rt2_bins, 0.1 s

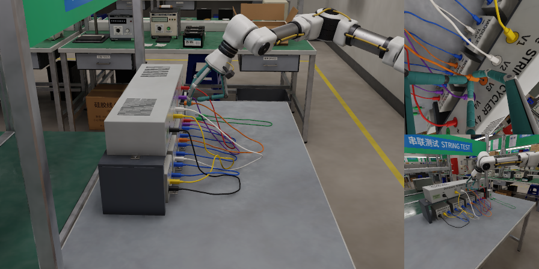R 835 -237 973, 56 0 -83, 83 -1 56, 12, tips 0 -16 168, 10 2 196, -10 3 197. Base. Camera 736 1152 1460, 4 -92 -40, -100 -4 0

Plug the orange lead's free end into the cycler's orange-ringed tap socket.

0 130 128 128 128 128 128 255 128 128 128 128 128 128 128 128 128 128 128 128
